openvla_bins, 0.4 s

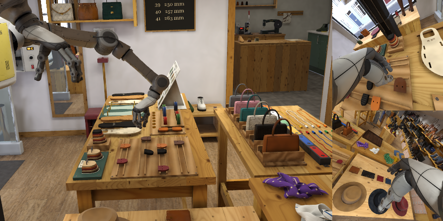R -307 -97 976, 2 96 29, 98 4 -22, 104, tips 9 -10 133, 25 112 135, 7 113 135, -11 113 131. L -121 73 1706, 2 96 29, 85 -17 50, 9, tips 16 -38 134, 26 -63 135, 7 -63 135, -11 -44 72. Base. Camera 1521, -3 -96 -29

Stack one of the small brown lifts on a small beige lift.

128 128 128 128 128 128 255 128 128 128 128 128 128 128 128 128 128 128 128 130 135 131 130 143 132 107 126 139 128 128 117 128 128 117 128 128 128 128 128 128 128
